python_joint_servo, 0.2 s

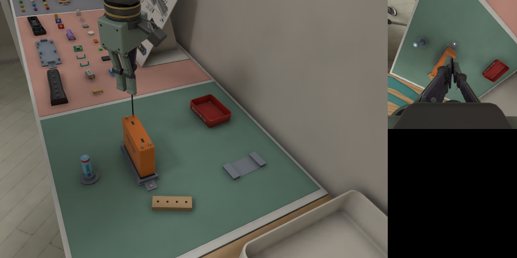R joints -68 111 76 110 66 95 8, 654 61 192, 0 1 -100, 81 59 1, 2. Torso joints 598. Base. Camera 499 -463 551, 40 63 -66, 88 -47 9
arm.servo_j([-1.185, 1.941, 1.329, 1.926, 1.147, 1.657, 0.140])
arm.gripper.move(0.002)
torso.move(0.598)
base.move(0.000, 0.000, 0.000)

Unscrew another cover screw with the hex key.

arm.servo_j([-1.183, 1.943, 1.334, 1.934, 1.143, 1.652, -0.384])
arm.gripper.move(0.000)
torso.move(0.600)
